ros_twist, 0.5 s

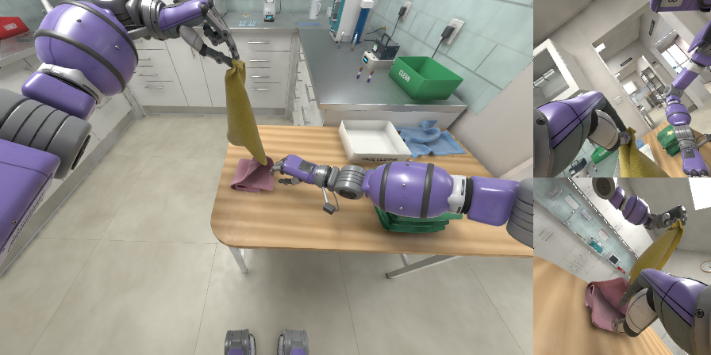R 522 -35 856, 36 50 -79, 34 72 61, 14, tips 15 26 124, 15 67 126, 7 43 74, -10 40 66. L 594 75 1171, -6 -69 -72, 7 72 -70, 0, tips 18 -41 123, 16 -57 125, 6 -45 63, -11 -43 56. Base. Head 0 52. Camera 161 0 1309, 62 0 -78, 0 -100 0

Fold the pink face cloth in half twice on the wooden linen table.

right_twist: {linear: {x: -0.061, y: 0.025, z: 0.014}, angular: {x: -0.43, y: -0.11, z: -0.04}}
right_gripper: {position: 0.020}
right_thumb: {thumb_x: 0.000, thumb_y: -0.006, thumb_z: 0.000}
right_index: {index_x: -0.001, index_y: 0.006, index_z: 0.000}
right_middle: {middle_x: 0.000, middle_y: 0.000, middle_z: 0.000}
right_ring: {ring_x: 0.000, ring_y: 0.000, ring_z: 0.000}
left_twist: {linear: {x: 0.000, y: 0.000, z: 0.000}, angular: {x: 0.00, y: 0.00, z: 0.00}}
left_gripper: {position: 0.000}
left_thumb: {thumb_x: 0.000, thumb_y: 0.000, thumb_z: 0.000}
left_index: {index_x: 0.000, index_y: 0.000, index_z: 0.000}
left_middle: {middle_x: 0.000, middle_y: 0.000, middle_z: 0.000}
left_ring: {ring_x: 0.000, ring_y: 0.000, ring_z: 0.000}
cmd_vel: {linear: {x: 0.000, y: 0.000}, angular: {z: 0.000}}
head: {pan: 0.00, tilt: 0.00}
